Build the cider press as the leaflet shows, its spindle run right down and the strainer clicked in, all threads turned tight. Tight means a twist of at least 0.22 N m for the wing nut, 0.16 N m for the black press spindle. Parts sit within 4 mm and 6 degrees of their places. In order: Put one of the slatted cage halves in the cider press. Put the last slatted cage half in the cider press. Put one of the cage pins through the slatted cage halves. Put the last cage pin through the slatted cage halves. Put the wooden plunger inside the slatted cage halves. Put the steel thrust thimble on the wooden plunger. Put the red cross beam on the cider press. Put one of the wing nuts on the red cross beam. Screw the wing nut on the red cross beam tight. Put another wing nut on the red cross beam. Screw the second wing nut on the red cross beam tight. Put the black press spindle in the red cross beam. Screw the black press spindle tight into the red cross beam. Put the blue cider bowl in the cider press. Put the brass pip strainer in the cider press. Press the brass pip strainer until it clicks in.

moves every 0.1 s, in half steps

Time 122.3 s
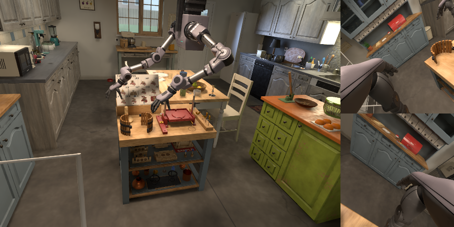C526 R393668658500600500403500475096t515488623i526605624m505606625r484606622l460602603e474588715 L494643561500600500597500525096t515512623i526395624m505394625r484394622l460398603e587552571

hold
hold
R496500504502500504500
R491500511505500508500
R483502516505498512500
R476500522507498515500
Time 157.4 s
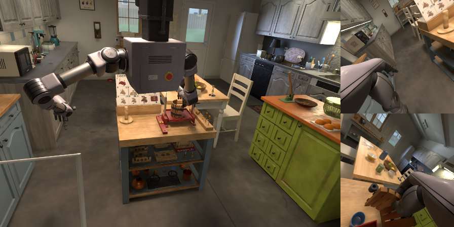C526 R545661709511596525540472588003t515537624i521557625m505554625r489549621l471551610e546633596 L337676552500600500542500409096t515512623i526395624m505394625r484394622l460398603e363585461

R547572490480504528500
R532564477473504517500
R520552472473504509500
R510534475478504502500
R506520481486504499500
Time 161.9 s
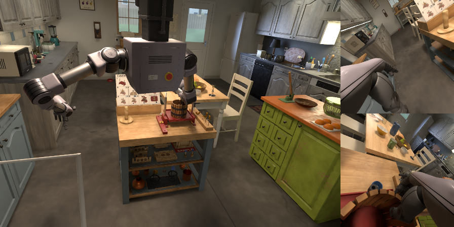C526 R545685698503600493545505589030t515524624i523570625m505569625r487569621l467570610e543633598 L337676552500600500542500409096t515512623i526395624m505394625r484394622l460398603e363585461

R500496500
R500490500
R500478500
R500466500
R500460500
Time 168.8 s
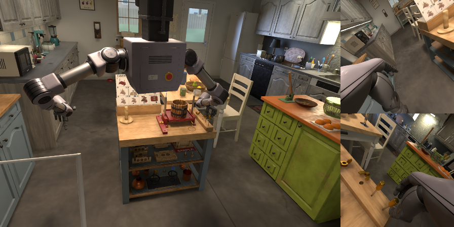C526 R602696657500600500586500550028t515525624i522568625m505569625r489540566l473537560e591616568 L337676552500600500542500409096t515512623i526395624m505394625r484394622l460398603e363585461

Rt500504500i499495500m500495500
Rt500504500i499495500m500495500
Rt500504500i499494500m500495500
Rt500504500i499494500m500495500
Rt500504500i499494500m500495500
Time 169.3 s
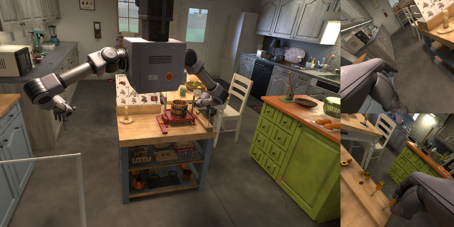C526 R602696657500600500586500550014t515532624i522560626m505561625r489540566l473538560e591616568 L337676552500600500542500409096t515512623i526395624m505394625r484394622l460398603e363585461

Rt500504500i499494500m500495500
Rt499500500i500499500m500495500
Rt500502500i500498499m500499500
Rt501509497i500495498m500498498r500500499l500500499
Rt501514496i499492498m500496498r500500497l500500497
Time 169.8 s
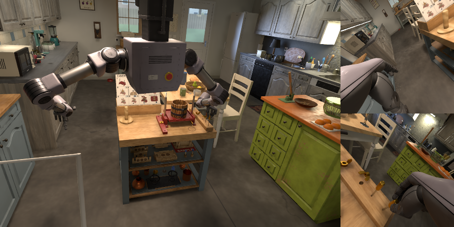C526 R603696657500600500586500550009t515533625i521557626m505557625r489540565l473538559e591616568 L337676552500600500542500409096t515512623i526395624m505394625r484394622l460398603e363585461

Rm500495498
R500496500i499492497r500500497l500500497
R500490500t502512496m500495497r500500497
R502476500l500500498
R502456502t502513496r500500497l500500498
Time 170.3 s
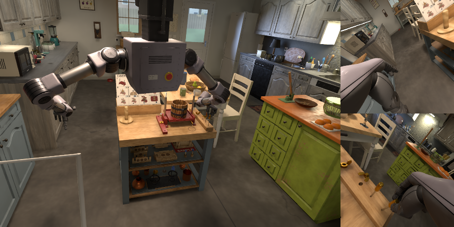C526 R603692657500600500586500550008t515533624i521556626m505557625r489540561l473538555e593613568 L337676552500600500542500409096t515512623i526395624m505394625r484394622l460398603e363585461

R498438502496498500500l500501498
R492430505490492499500t502515495i499492497m500494497r500501497l500501498
R479432508482480500500t502516495i499491497l500501498
R463442511470466501500m500493497r500501498
R451450513460452502500r500501498l500501499
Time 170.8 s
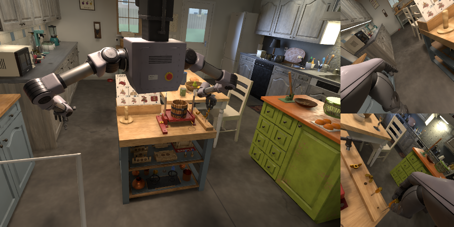C526 R597676658502599484576509565008t515534624i521557626m505557625r488541557l473539552e604592577 L337676552500600500542500409096t515512623i526395624m505394625r484394622l460398603e363585461

R445460513456442506500i499490496r500501499l500501499
R441464511457436510500
R443466509459434512500
R440466508461430516500
R442468505468428519500
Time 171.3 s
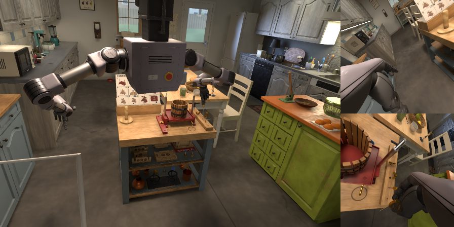C526 R582666659512587453525543587008t515534624i521556626m505557625r488542556l472540551e603589587 L337676552500600500542500409096t515512623i526395624m505394625r484394622l460398603e363585461

R442468503472424523500
R442468503474422524500
R440468504478418528500
R442466501483416530500
R448466501489418531500
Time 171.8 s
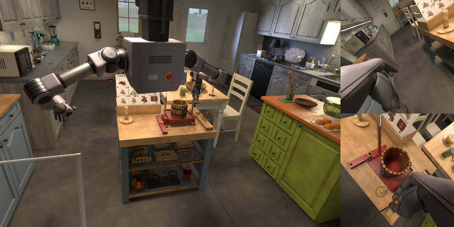C526 R567657660528583452453556568008t515534624i521556626m505557625r488542556l472540551e599593593 L337676552500600500542500409096t515512623i526395624m505394625r484394622l460398603e363585461

R448468501493418533500
R448470499497418534500
R450470499499420534500
R454470498503422534500
R456472498507424535500
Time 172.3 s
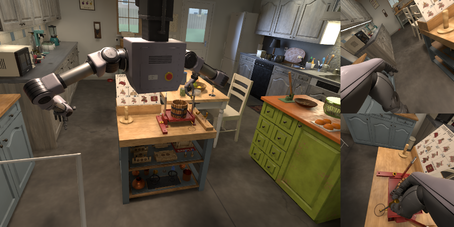C526 R554650660529592475407533513008t515534624i521556626m505557625r488542556l472540551e595596597 L337676552500600500542500409096t515512623i526395624m505394625r484394622l460398603e363585461

R458476498509426537500
R462480500511430537500
R464488499511436537500
R468496499513442533500
R476504498511456527500
